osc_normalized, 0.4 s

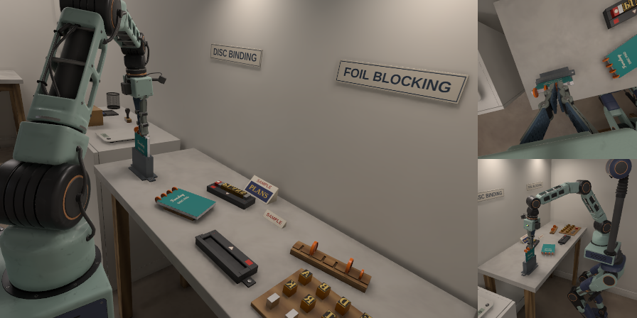R 362 473 178, 10 1 -99, 8 -100 0, 4. Base. Camera 13 -504 491, 59 72 -37, 80 -60 10

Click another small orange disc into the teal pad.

[0.001, 0.000, 0.038, 0.004, -0.004, -0.001, 0.73, 0.000, 0.000, 0.000]
